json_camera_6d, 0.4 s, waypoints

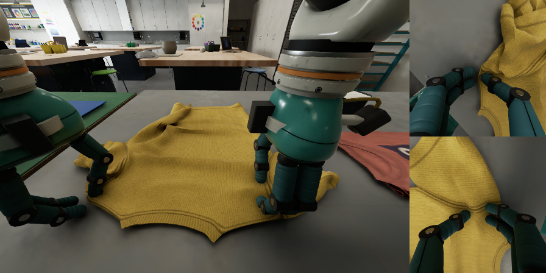R 93 76 208, 0 82 57, -1 57 -82, 24, tips 0 -21 145, 12 20 146, -12 20 146. L -174 85 194, 0 82 57, 51 -49 70, 9, tips 0 14 146, 12 -12 146, -12 -12 147. Base. Head 0 35. Camera 199, 0 -82 -57
{"right": {"position": [0.093, 0.076, 0.208], "rotation": [1.000, 0.008, -0.005, -0.009, 0.569, -0.822], "gripper": 0.024, "thumb": [0.000, -0.021, 0.145], "index": [0.012, 0.020, 0.146], "middle": [-0.012, 0.020, 0.146]}, "left": {"position": [-0.174, 0.085, 0.194], "rotation": [-0.860, -0.293, 0.419, 0.511, -0.493, 0.704], "gripper": 0.009, "thumb": [0.000, 0.014, 0.146], "index": [0.012, -0.012, 0.146], "middle": [-0.012, -0.012, 0.147]}, "base": [0.000, 0.000, 0.000], "head": [0.001, 0.611]}

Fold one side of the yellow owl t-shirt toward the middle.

{"right": {"position": [0.094, 0.078, 0.209], "rotation": [1.000, 0.005, -0.008, -0.009, 0.568, -0.823], "gripper": 0.025, "thumb": [0.000, -0.022, 0.145], "index": [0.012, 0.020, 0.146], "middle": [-0.012, 0.020, 0.146]}, "left": {"position": [-0.180, 0.087, 0.193], "rotation": [-0.860, -0.293, 0.417, 0.510, -0.490, 0.707], "gripper": 0.007, "thumb": [0.000, 0.012, 0.146], "index": [0.012, -0.012, 0.147], "middle": [-0.012, -0.012, 0.147]}, "base": [0.000, 0.000, 0.000], "head": [0.001, 0.611]}
